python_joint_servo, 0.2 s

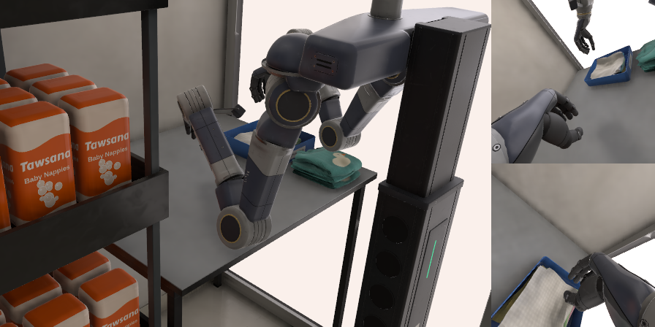R joints 7 38 1 96 7 -98 -10, 558 -239 976, -2 0 -100, 100 8 -2, 22, tips 15 28 125, 21 65 125, 4 65 126, -13 66 122, -28 68 109. L joints 42 18 -44 117 43 -82 -27, 455 101 961, 20 -20 -96, -68 67 -28, 23, tips 15 -27 124, 21 -65 126, 4 -66 126, -13 -66 122, -27 -68 110. Torso joints 594. Base. Camera -556 1014 1560, 61 -66 -44, -71 -70 6
right.servo_j([0.126, 0.660, 0.019, 1.671, 0.121, -1.715, -0.173])
right.gripper.move(0.022)
right.move_thumb(0.015, 0.028, 0.125)
right.move_index(0.021, 0.065, 0.125)
right.move_middle(0.004, 0.065, 0.126)
right.move_ring(-0.013, 0.066, 0.122)
right.move_little(-0.028, 0.068, 0.109)
left.servo_j([0.741, 0.306, -0.765, 2.047, 0.750, -1.433, -0.463])
left.gripper.move(0.023)
left.move_thumb(0.015, -0.027, 0.124)
left.move_index(0.021, -0.065, 0.126)
left.move_middle(0.004, -0.066, 0.126)
left.move_ring(-0.013, -0.066, 0.122)
left.move_little(-0.027, -0.068, 0.110)
torso.move(0.594)
base.move(0.000, 0.000, 0.000)

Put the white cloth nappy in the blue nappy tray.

right.servo_j([0.111, 0.642, 0.015, 1.693, 0.084, -1.702, -0.121])
right.move_ring(-0.013, 0.065, 0.122)
right.move_little(-0.028, 0.067, 0.109)
left.servo_j([0.740, 0.308, -0.766, 2.046, 0.750, -1.433, -0.463])
left.move_thumb(0.015, -0.028, 0.124)
left.move_middle(0.004, -0.066, 0.125)
